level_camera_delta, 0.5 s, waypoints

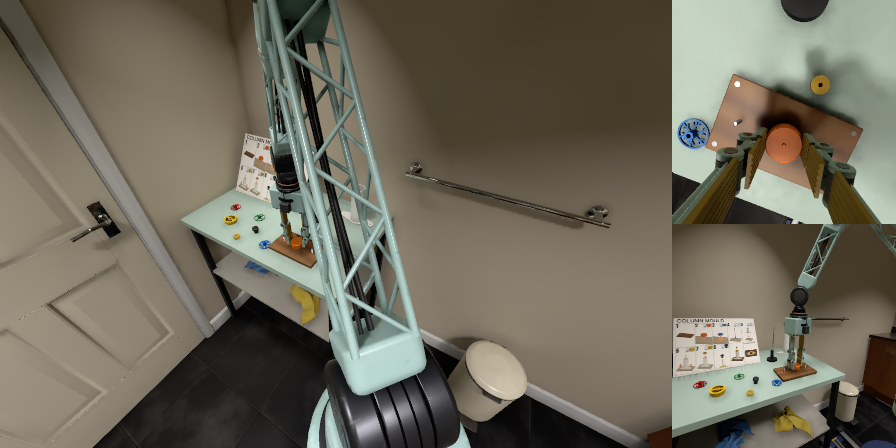R -152 683 741, 0 100 0, 96 0 -28, 49. Camera 740, 0 63 77, 100 0 0

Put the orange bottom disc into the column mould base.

R500510500500500500490
